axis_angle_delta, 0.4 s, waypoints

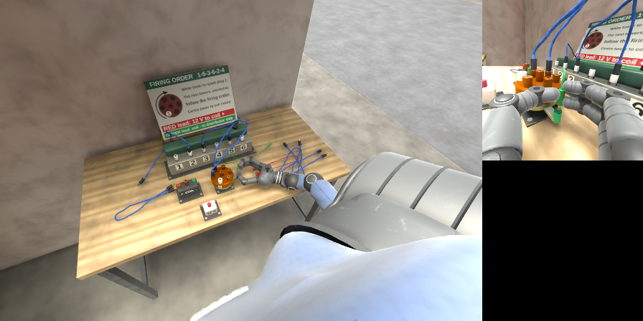R 619 -435 88, 82 58 2, 57 -82 6, 4, tips 0 -16 159, 15 10 160, -15 11 160. Base. Head -38 50. Camera 112 -56 899, 51 -40 -77, -62 -78 0

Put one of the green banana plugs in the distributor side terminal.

position: 0.1 0.1 -0.5; rotation: -0.07 1.00 -0.03 0.1; gripper: 0.0; thumb: 0.0 0.3 -0.2; index: 0.0 -0.2 -0.1; middle: 0.0 -0.3 -0.1
base: 0.0 0.0 0.0
